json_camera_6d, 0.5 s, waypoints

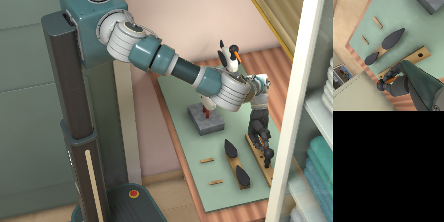R 343 124 1837, 32 79 -53, -27 61 75, 3, tips 15 37 124, 24 53 125, 6 57 126, -10 43 56, -22 42 51. Base. Camera 2290, -3 -71 -70
{"arm": {"position": [0.343, 0.124, 1.837], "rotation": [-0.909, 0.097, -0.406, -0.268, 0.610, 0.746], "gripper": 0.003, "thumb": [0.015, 0.037, 0.124], "index": [0.024, 0.053, 0.125], "middle": [0.006, 0.057, 0.126], "ring": [-0.010, 0.043, 0.056], "little": [-0.022, 0.042, 0.051]}, "base": [0.000, 0.000, 0.000]}

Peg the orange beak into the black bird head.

{"arm": {"position": [0.343, 0.133, 1.846], "rotation": [-0.909, 0.097, -0.406, -0.268, 0.610, 0.746], "gripper": 0.000, "thumb": [0.014, 0.050, 0.120], "index": [0.022, 0.050, 0.124], "middle": [0.006, 0.050, 0.122], "ring": [-0.010, 0.043, 0.056], "little": [-0.021, 0.041, 0.051]}, "base": [0.000, 0.000, 0.000]}
